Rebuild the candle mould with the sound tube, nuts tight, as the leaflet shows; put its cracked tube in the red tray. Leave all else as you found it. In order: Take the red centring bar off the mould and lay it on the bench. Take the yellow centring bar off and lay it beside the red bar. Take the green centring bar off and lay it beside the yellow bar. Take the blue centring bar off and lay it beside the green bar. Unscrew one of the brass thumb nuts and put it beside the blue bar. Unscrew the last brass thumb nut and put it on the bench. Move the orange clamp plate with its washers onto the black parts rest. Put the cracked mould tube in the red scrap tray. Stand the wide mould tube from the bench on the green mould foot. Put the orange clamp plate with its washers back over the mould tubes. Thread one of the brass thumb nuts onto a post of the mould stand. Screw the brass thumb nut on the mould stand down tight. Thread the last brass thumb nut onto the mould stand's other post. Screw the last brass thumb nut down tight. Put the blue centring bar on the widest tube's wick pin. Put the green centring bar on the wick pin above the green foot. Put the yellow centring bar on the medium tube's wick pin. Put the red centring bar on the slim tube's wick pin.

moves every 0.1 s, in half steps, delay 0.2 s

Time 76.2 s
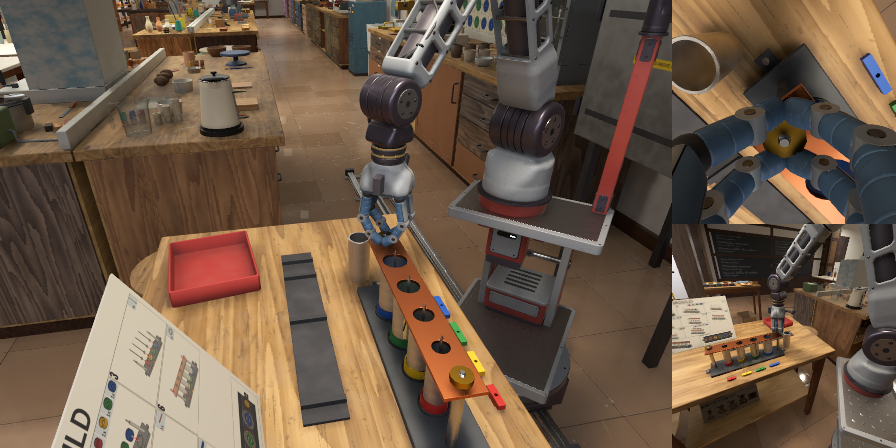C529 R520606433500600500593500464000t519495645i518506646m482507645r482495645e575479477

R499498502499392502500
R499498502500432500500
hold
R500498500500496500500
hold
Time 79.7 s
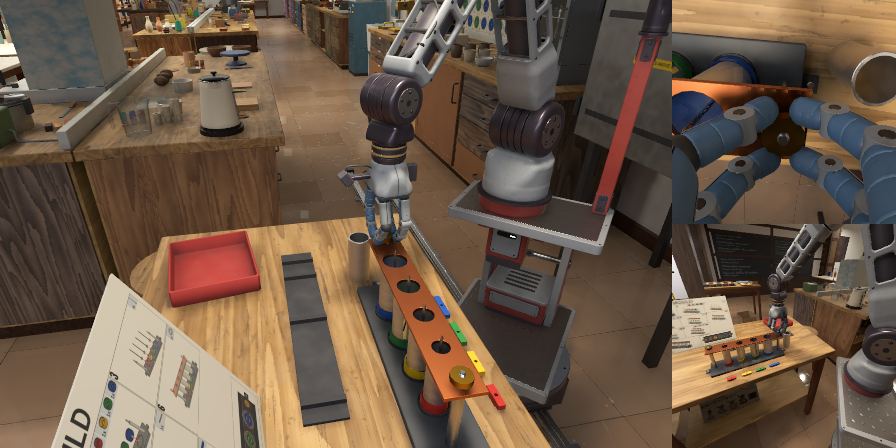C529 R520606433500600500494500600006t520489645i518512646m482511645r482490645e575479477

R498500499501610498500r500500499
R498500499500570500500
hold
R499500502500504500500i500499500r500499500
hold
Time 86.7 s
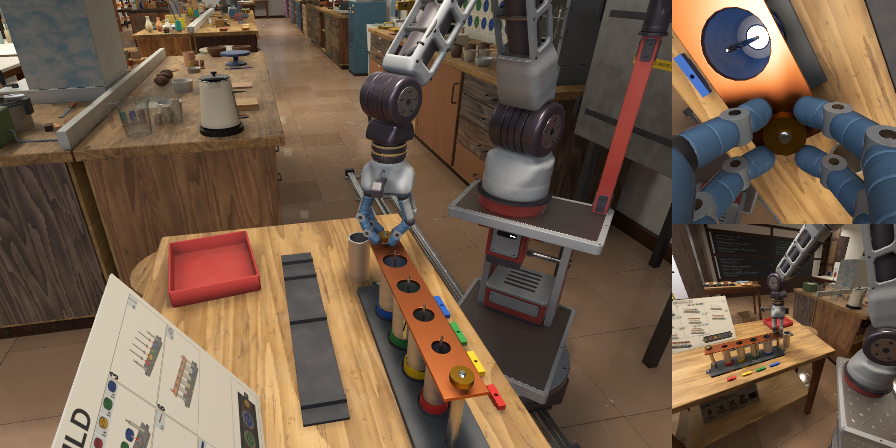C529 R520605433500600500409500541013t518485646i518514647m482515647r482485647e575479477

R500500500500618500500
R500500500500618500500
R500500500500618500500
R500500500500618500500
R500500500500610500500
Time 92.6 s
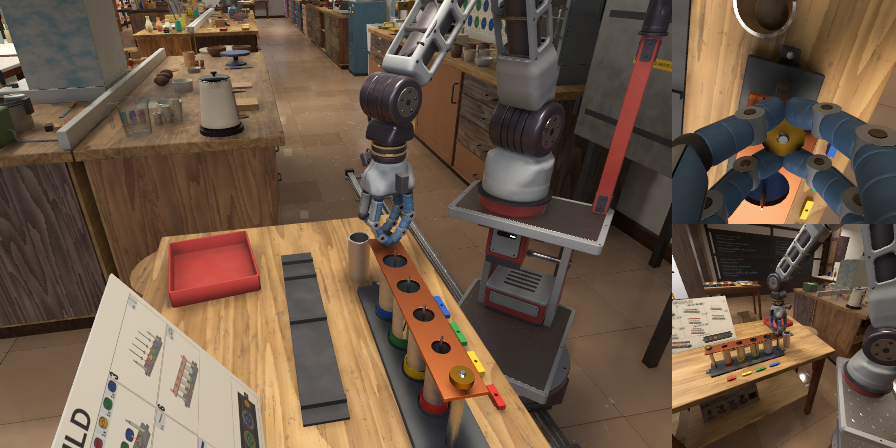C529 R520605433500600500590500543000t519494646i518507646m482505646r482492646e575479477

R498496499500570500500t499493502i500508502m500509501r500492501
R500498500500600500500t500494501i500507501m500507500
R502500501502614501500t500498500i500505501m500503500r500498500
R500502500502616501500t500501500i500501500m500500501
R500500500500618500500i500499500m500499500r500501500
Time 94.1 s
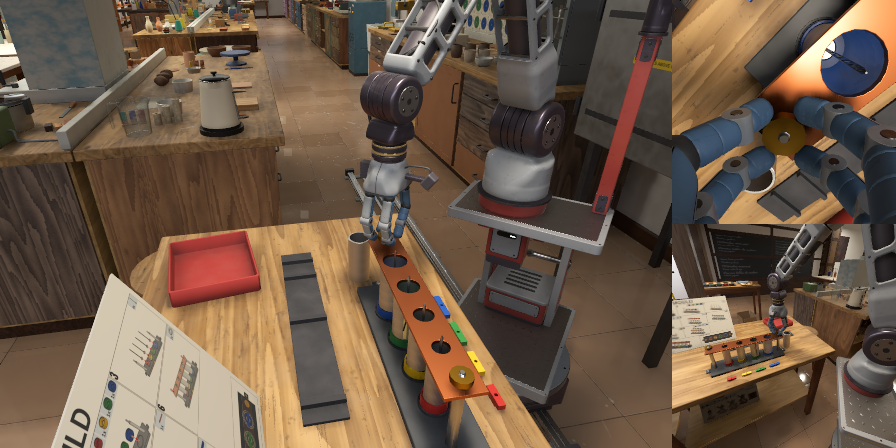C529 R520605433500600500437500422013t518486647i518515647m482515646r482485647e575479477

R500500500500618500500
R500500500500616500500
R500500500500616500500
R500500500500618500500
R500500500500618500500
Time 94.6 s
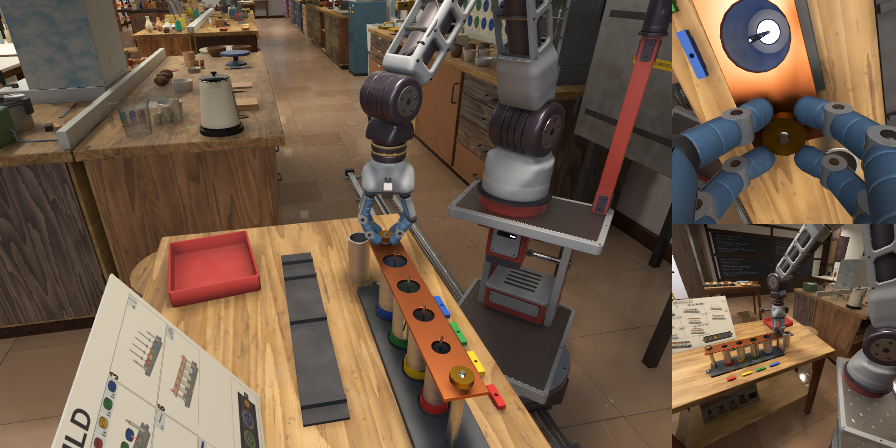C529 R520605433500600500402500519013t518486647i518515647m482515646r482485647e575479477

R500500500500618500500
R500500500500618500500
R500500500502618501500
R500500500502618501500
R500500500500618500500
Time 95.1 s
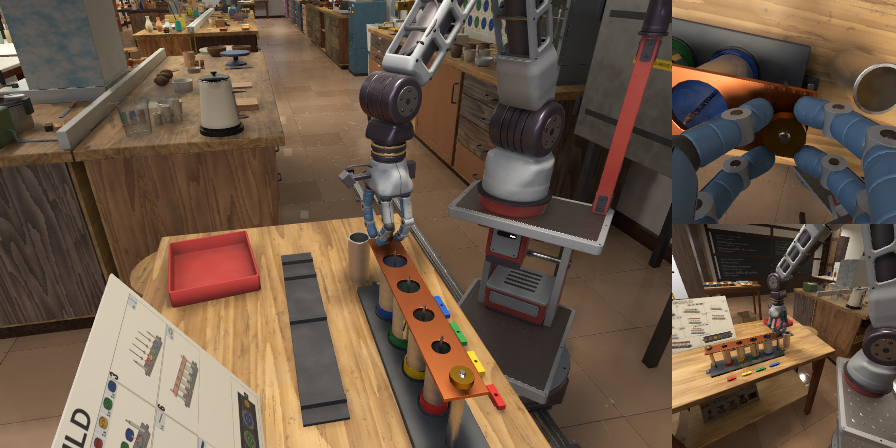C529 R520605433500600499472501596013t518486647i518515647m482515646r482485647e575479477

R500500500500610500500
R500500500500568500500
R500500500500524500500
R500500500500504500500
hold
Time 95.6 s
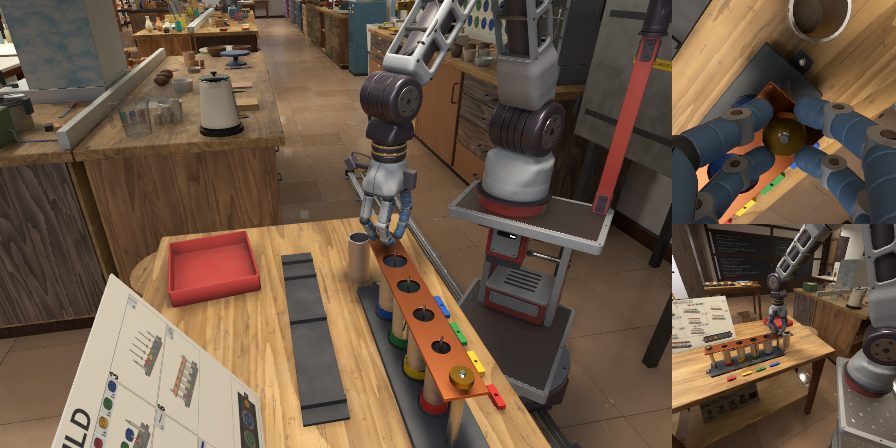C529 R520605433500600500563500578013t518486647i518515647m482515646r482485647e575479477

Rt500502500i500498500m500499500r500502500
R500500500500496500500t500506500i500494500m500496500r500505500
R500500500500490500500r500505500
R500500500500478500500t500506500i500497500m500495500r500506500
R500500500500464500500t500500499i500500499m500495500r500500499
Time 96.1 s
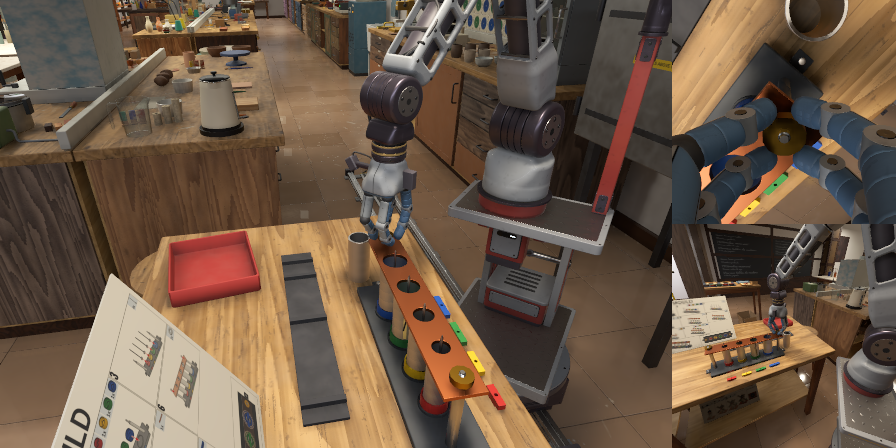C529 R520605433500600500562500579007t518489647i518512647m482513646r482488647e575479477

R500500500500432500500t500502499i500496499m500499500r500503499
R500500500500400500500t500506497i500490496m500494497r500508496
R500500500500384500500t500510497i500485495m500490495r500514495
R500498500500382500500t500511496i500484493m500487494r500515494
R500498500500382500500t500510496r500514494
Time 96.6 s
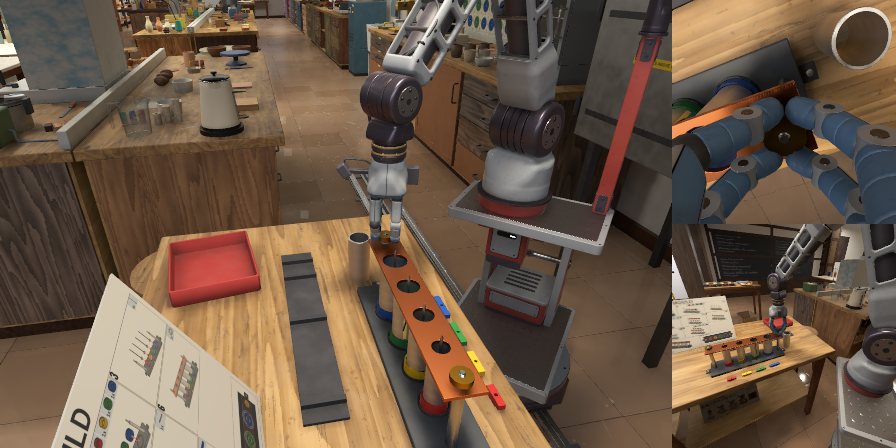C529 R520605433500600500506500600000t519493646i518508646m482508646r482492646e575479477

R500498500500382500500i500485493m500487494r500514494
R500498500498382499500t499508496
R500498500498382499500
R500498500500382500500
R500498500500382500500
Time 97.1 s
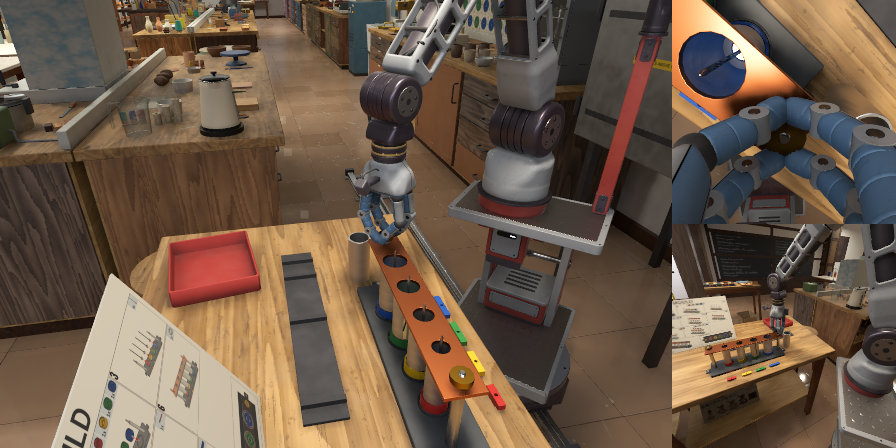C529 R520605433500600500414500551000t519497645i518506646m482507645r482494646e575479477

R500498500500382500500
R500498500500382500500
R500498500500382500500
R500498500498382499500
R500498500498382499500
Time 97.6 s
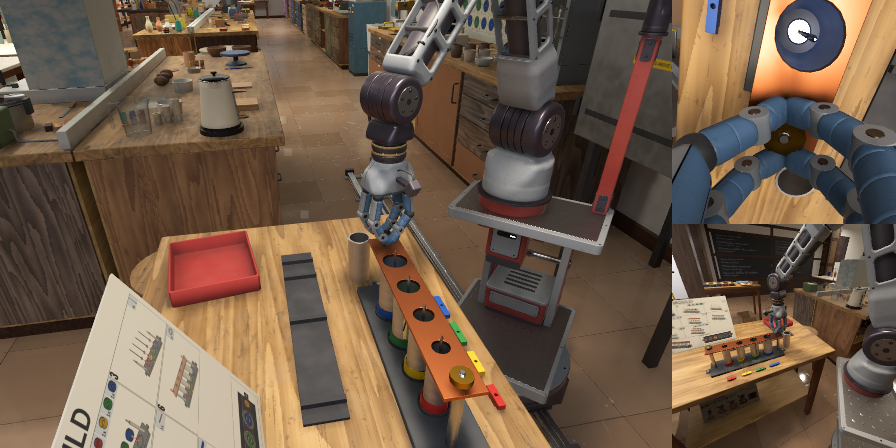C529 R520605433500600500415500447000t519497645i518506646m482507645r482493646e575479477

R500498500500382500500
R500498500499382502500
R500498500500382500500
R500498500500382500500
R500498500500382500500
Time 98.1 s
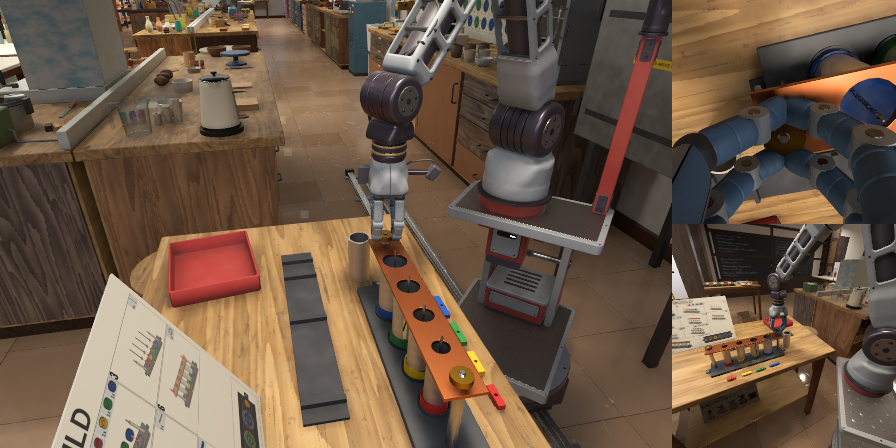C529 R520605433500600499508500400000t519497645i518506646m482507645r482493646e575479477

R500498500500382500500
R500498500500382500500
R500498500500382500500
R500498500500382500500
R500498500500382500500
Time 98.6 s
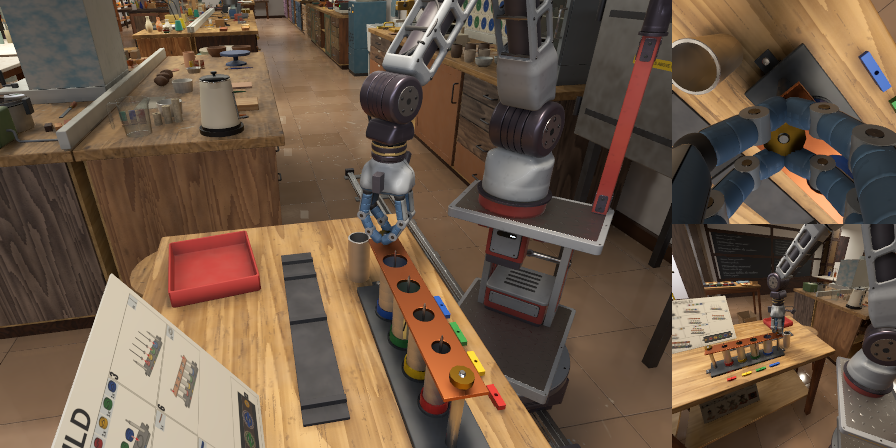C529 R520605433500600500596500472000t519497645i518506646m482507645r482493646e575479477

R500498500500390500500
R500498500500430500500
R500498500500474500500
hold
hold
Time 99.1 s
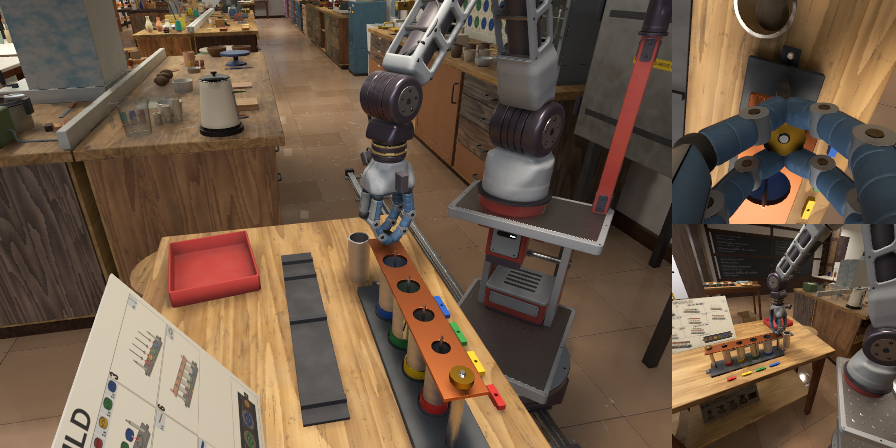C529 R520605433500600500589500545000t519497645i518506646m482507645r482493646e575479477

R500498500500504500500
R500498500500510500500t499503498i500491496m500492497r500509496
R500498500500520500500t499495500i500501499m500501500r500499499
R500498500500536500500t499490501i500508501m500507501r500493501
R500498500500570500500t499490501i500509501m500508501r500492501
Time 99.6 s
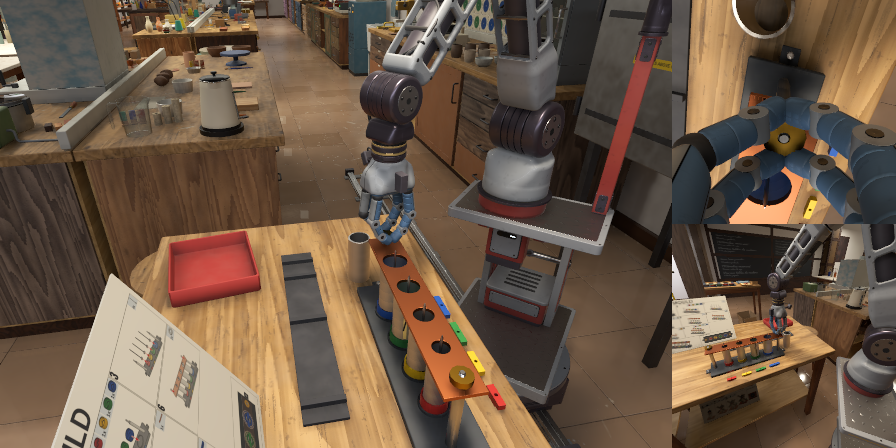C529 R520605433500600500592500540000t519496646i518506646m482507646r482494646e575479477

R500500500500602500500t499491501i500509501m500507501r500492501
R500500500500614500500t500496500i500507500r500493500
R500500500500618500500t500499500i500502500m500501500r500497500
R500500500500618500500t500502500i500499500m500499500r500501500
R500502500500618500500r500502500
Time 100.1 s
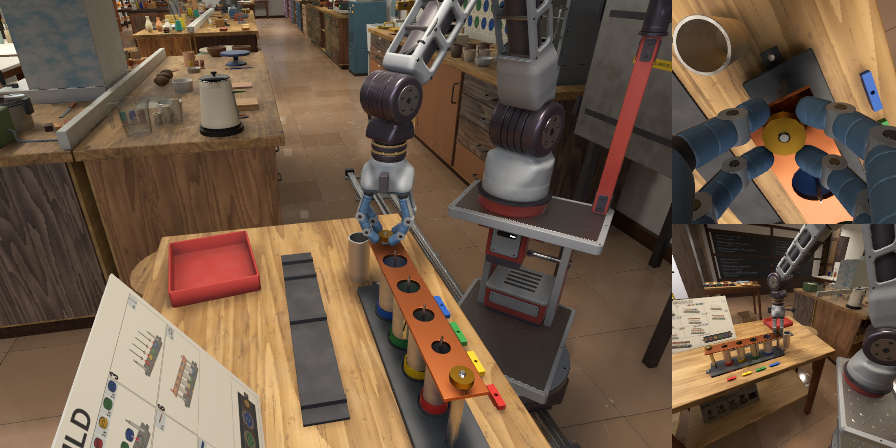C529 R520605433500600500593500463017t518484647i518516647m482515647r482484647e575478477

R500500500500618500500t500501500
R500500500501618498500
R500500500501618498500
R500500500500618500500
R500500500500618500500
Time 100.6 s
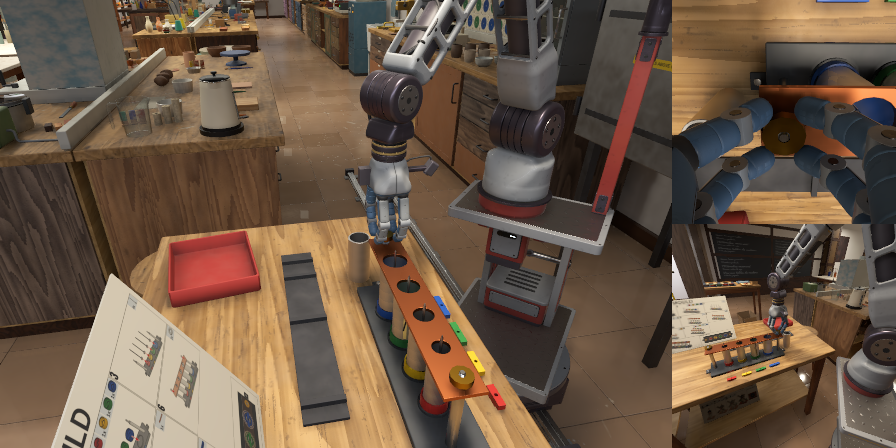C529 R520605433500600500509500400013t518486647i518515647m482514647r482485647e575478477

R500500500500618500500
R500500500500618500500
R500500500500618500500
R500500500500618500500
R500500500500616500500
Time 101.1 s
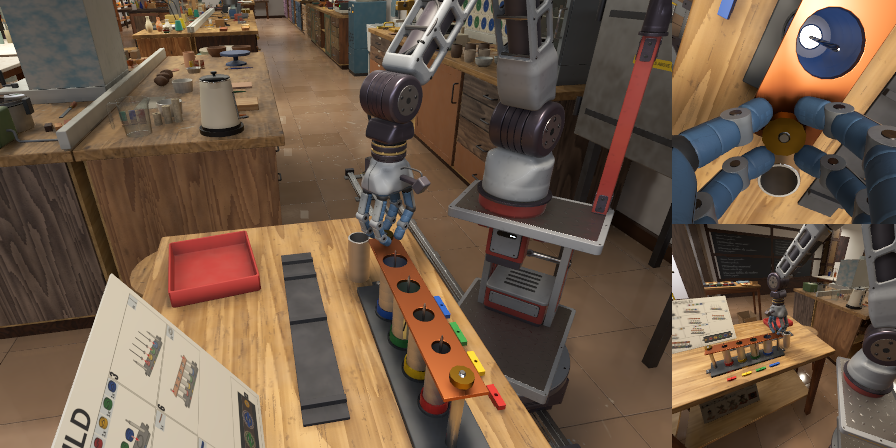C529 R520605433500600500416500446013t518486647i518515647m482514647r482485647e575479477

R500500500500616500500
R500500500500618500500
R500500500500618500500
R500500500500618500500
R500500500500618500500
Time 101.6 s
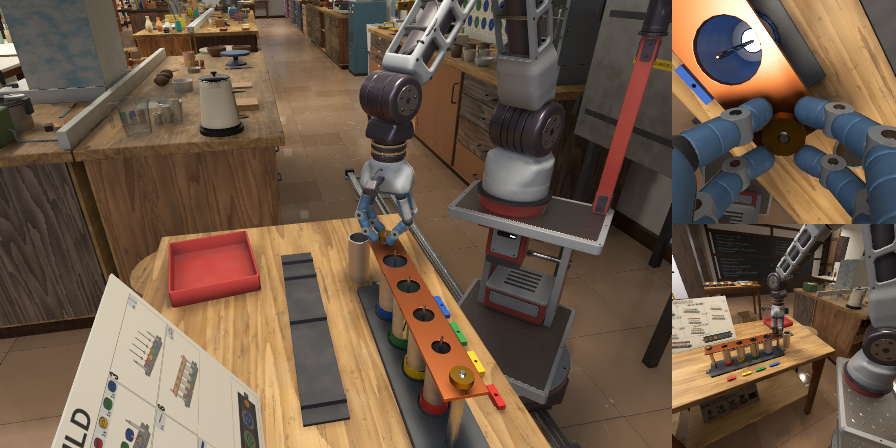C529 R520605433500600499413500550013t518486647i518515647m482514647r482485647e575478477

R500500500500618500500
R500500500501618498500
R500500500501618498500
R500500500502618501500
R500500500502610501500
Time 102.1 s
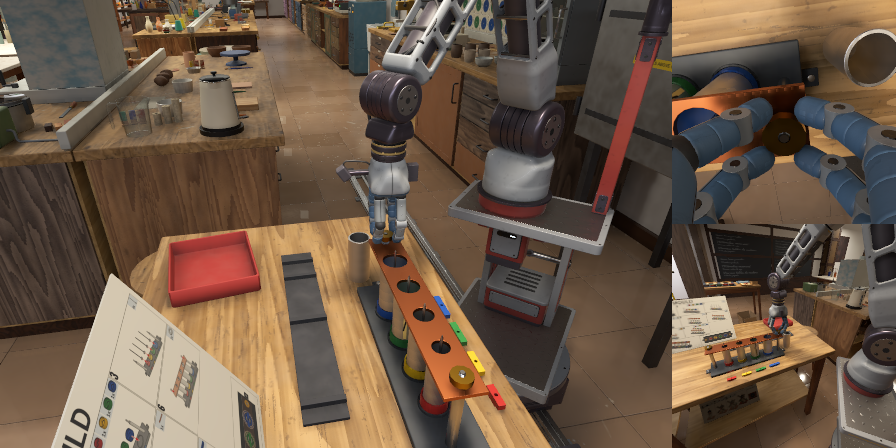C529 R520605433500600499516501599013t518486647i518515647m482514647r482485647e575479477

R500500500500570500500
R500500500
hold
hold
hold
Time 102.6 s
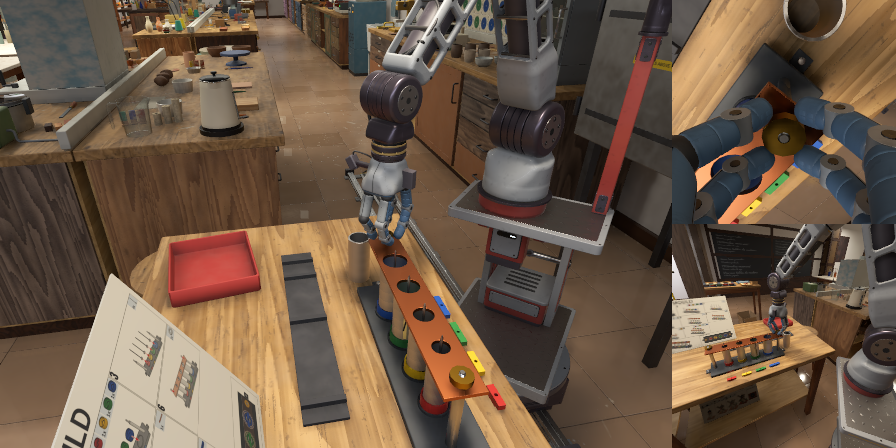C529 R520605433500600500563500578013t518486647i518515647m482514647r482485647e575478477

hold
hold
R500502500
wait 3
R500500500500496500500t500503500i500496500m500496500r500503500
R500500500500492500500t500505500i500495500m500494500r500505500
R500500500500480500500t500505500i500495500r500505500
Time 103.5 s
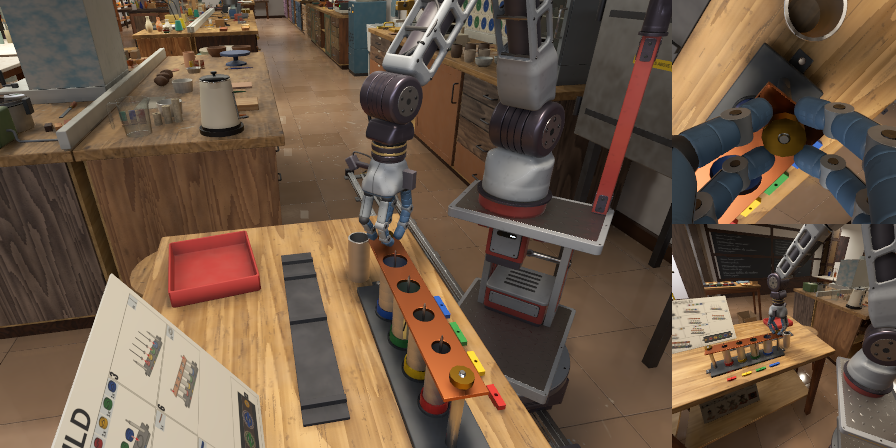C529 R520605433500600500563500578013t518486647i518515647m482514647r482485647e575479477

R500500500500462500500t500505500i500494500m500494500r500505500
R500500500500430500500t500505500i500494500m500494500r500506500
R500500500500400500500t500505500i500494500r500506500
R500500500500386500500t500502499i500495498m500496498r500504498
R500500500500382500500t500507497i500489495m500489495r500510495
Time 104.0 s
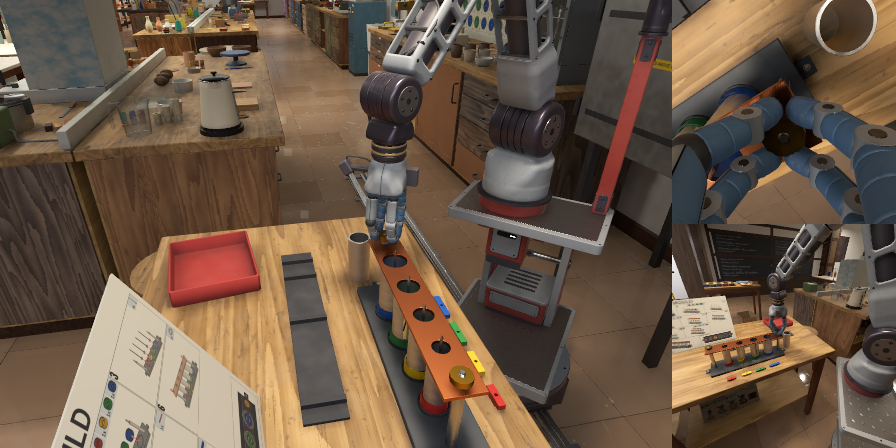C529 R520605433500600500526500596001t519492647i518509648m482507648r482491648e575479477

R500500500500382500500t499510495i500484492m500485493r500515493
R500500500500382500500m500485493
R500498500498382499500t499509496
R500498500498382499500i500485493
R500498500500382500500
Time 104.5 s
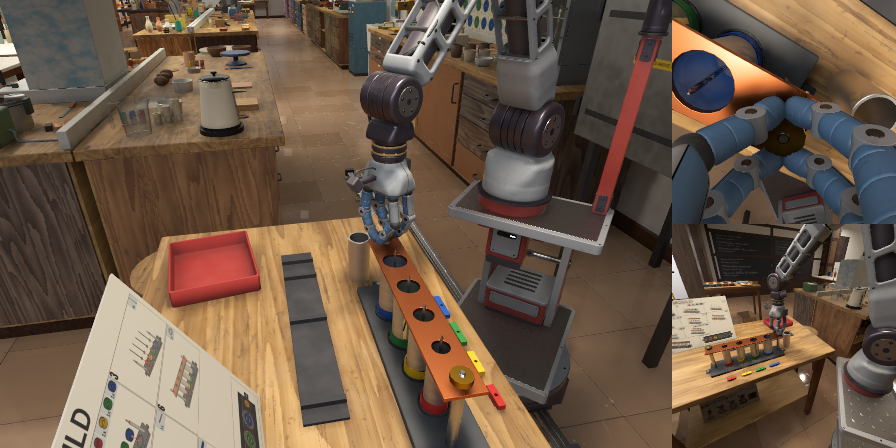C529 R520605433500600500420500560000t519495646i518508647m482505647r482493647e575479477

R500498500500382500500
R500498500500382500500
R500498500500382500500
R500498500500382500500
R500498500498382499500
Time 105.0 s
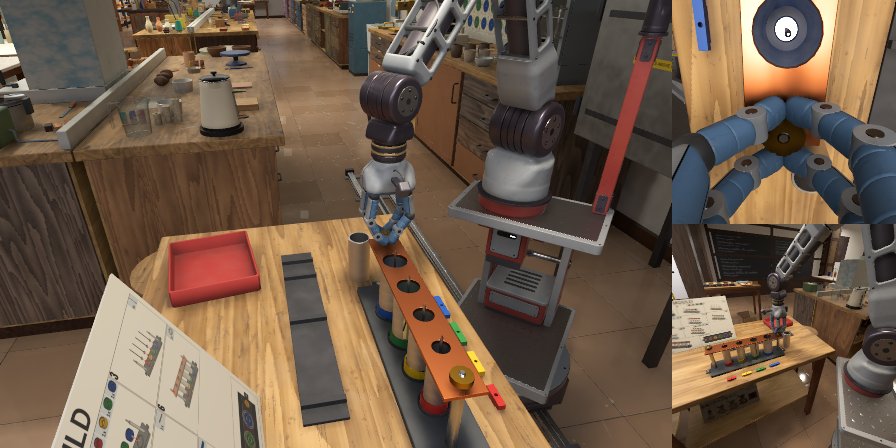C529 R520605433500600500406500466000t519495646i518508647m482505647r482493647e575479477

R500498500498382499500
R500498500500382500500
R500498500500382500500
R500498500500382500500
R500498500500382500500
